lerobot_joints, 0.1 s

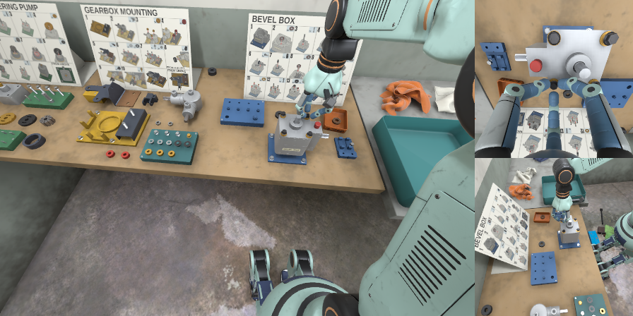R joints 1 11 92 0 66 -56, 469 -10 149, 0 0 -100, 58 82 0, 16, tips 0 -15 146, 14 8 146, -14 8 147. Torso joints 175. Camera 48 210 560, 53 0 -85, 0 -100 0
{"j1.pos": 1.3, "j2.pos": 11.1, "j3.pos": 91.6, "j4.pos": 0.5, "j5.pos": 66.4, "j6.pos": -56.2, "grip.pos": 11, "thumb_x.pos": 0.0, "thumb_y.pos": -15.5, "thumb_z.pos": 146.4, "index_x.pos": 13.9, "index_y.pos": 8.1, "index_z.pos": 146.2, "middle_x.pos": -14.0, "middle_y.pos": 7.9, "middle_z.pos": 146.6, "t1.pos": 174.8}

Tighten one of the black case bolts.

{"j1.pos": 1.2, "j2.pos": 11.1, "j3.pos": 91.5, "j4.pos": 0.2, "j5.pos": 66.4, "j6.pos": -85.9, "grip.pos": 11, "thumb_x.pos": 0.0, "thumb_y.pos": -14.7, "thumb_z.pos": 146.4, "index_x.pos": 14.0, "index_y.pos": 8.2, "index_z.pos": 146.2, "middle_x.pos": -13.4, "middle_y.pos": 8.3, "middle_z.pos": 146.5, "t1.pos": 174.8}
